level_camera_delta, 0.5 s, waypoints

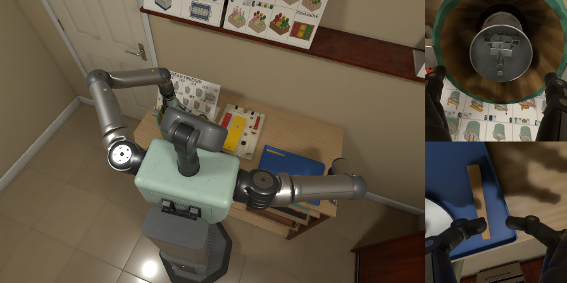R 656 1294 472, 5 100 -5, 80 -7 -59, 22, tips 0 -20 128, 23 103 129, 0 19 130, -23 102 130. L -194 1093 870, 7 100 3, -93 6 35, 126, tips 0 76 145, 23 -103 129, 0 -74 147, -23 -103 129. Base. Camera 1327, 2 85 53, 100 -3 0

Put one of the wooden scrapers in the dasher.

R498504501500500500499t500499500i500500500m500500500r500501499 L499500500500500500499t500500500i500500500m500500500r500500500 B500501500
